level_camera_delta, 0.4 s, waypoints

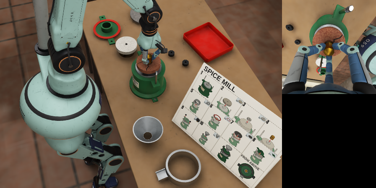R 35 1091 962, 0 100 0, -99 0 -16, 20, tips 0 -18 146, 16 9 146, -15 9 146. Base. Camera 1275, 0 82 58, 100 0 0

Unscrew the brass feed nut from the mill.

R500498501500533500510t500495500i504502500m496503500 B500500500
